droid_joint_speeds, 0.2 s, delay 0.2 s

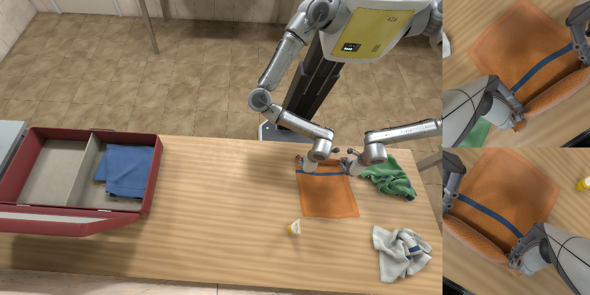R joints 37 36 -66 101 53 -85 69, 471 -127 48, -67 2 -74, 74 -2 -67, 0, tips 17 42 135, 25 55 136, 9 56 135, -11 51 131. L joints 75 31 -115 99 73 -48 89, 475 69 47, -67 2 -74, -74 2 67, 0, tips 17 -42 134, 25 -55 136, 2 -52 133, -11 -48 130. Torso joints 874. Base. Camera 969 -557 1117, -45 -2 -89, -6 100 1

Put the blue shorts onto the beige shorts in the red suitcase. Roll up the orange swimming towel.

[0.08, -0.10, 0.03, -0.29, 0.22, -0.04, -0.18, 1.00, 0.000, 0.000, 0.000, 0.000, 0.000, 0.000, 0.000, 0.000, 0.000, 0.000, 0.000, 0.000, -0.06, -0.14, 0.13, -0.39, 0.52, -0.18, -0.52, 1.00, 0.000, 0.000, 0.000, 0.000, 0.000, 0.000, 0.000, 0.000, 0.000, 0.000, 0.000, 0.000, 0.000, 0.000, 0.000, 0.00]
